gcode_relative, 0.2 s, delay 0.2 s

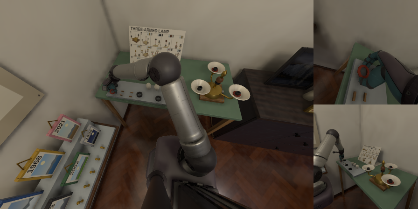R 423 552 815, 0 0 -100, 27 96 0, 40, tips 15 19 124, 24 73 125, 6 73 125, -9 40 61, -21 40 54. Base. Camera 8 166 1427, 49 7 -87, 14 -99 0

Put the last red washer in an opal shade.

G91 G1 X0.0 Y-0.2 Z7.4 A0.0 B0.0 C0.0 S24.9
M100 (ring) 0.9 0.9 -0.6
